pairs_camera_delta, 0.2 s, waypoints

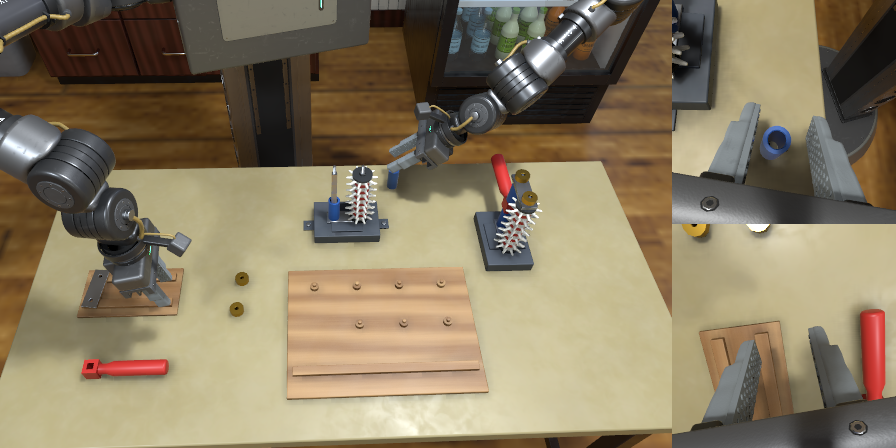R -286 105 911, 15 58 80, 12 80 -59, 37. L 123 -135 1145, -71 33 62, 16 -78 60, 36. Base. Camera 1672, 2 -60 -80

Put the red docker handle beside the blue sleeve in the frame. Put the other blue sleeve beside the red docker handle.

R: position x=-44 y=+37 z=-9 rotation rx=-0.6 ry=-1.9 rz=+3.3 | L: position x=+0 y=+1 z=+0 rotation rx=+0.0 ry=+0.0 rz=+0.0 | base forward=+0 left=+0 turn_left=+0.0
